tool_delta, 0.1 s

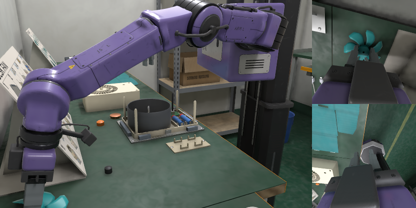R -42 246 1361, 0 100 0, 75 0 67, 31. L -234 335 413, -22 97 -11, -40 1 92, 35. Base. Camera 1163, 0 32 95, 100 1 0

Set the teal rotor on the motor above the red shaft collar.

R500500500500500500500 L501500490500500500465 B500500500
